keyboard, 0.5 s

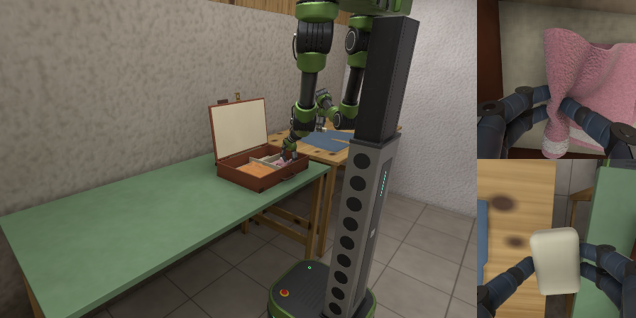R 552 463 1835, 0 100 0, -54 0 -84, 41, tips 0 -29 145, 12 29 146, -12 29 146. L 312 621 1607, 1 100 -2, -74 2 68, 8, tips 0 12 143, 12 -13 146, -12 -13 146. Base. Camera 665, 1 35 94, 100 -2 0

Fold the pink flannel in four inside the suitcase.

R> x15 L> d5 r8 s5 k3 l4 z19 thumb 0 7 1 index 0 -6 1 middle 0 -6 0
